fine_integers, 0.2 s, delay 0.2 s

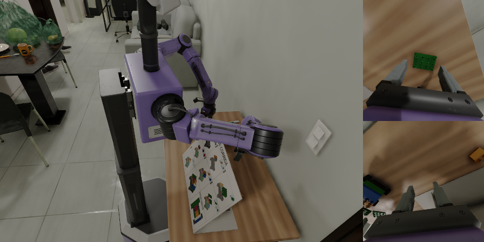R 429 -188 96, -9 6 -99, -51 -86 -1, 48. L 411 151 45, 0 0 -100, 83 56 0, 80. Base. Camera -88 -759 934, 25 71 -66, 95 -31 3
42946,-18820,9579,-29905,8228,1626,4780,41120,15148,4527,14696,27740,-49,7951,0,0,0

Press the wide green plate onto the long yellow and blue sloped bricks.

38677,-31134,8109,-31287,699,2714,4780,41105,15151,4521,14694,27742,-43,7951,-4,0,6
